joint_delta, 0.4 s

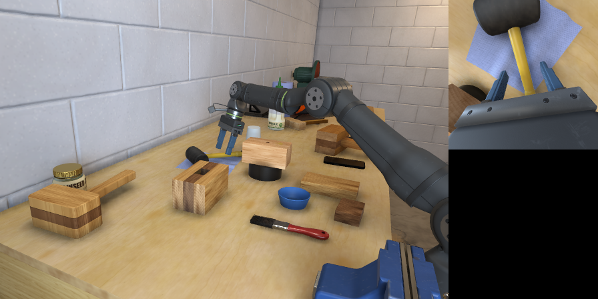R joints 33 69 22 18 88 93, 719 -367 948, 18 24 -95, 80 -60 0, 69. Camera 232 673 1318, 40 -86 -31, -90 -43 3

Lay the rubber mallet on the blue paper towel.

R507462464501573516541
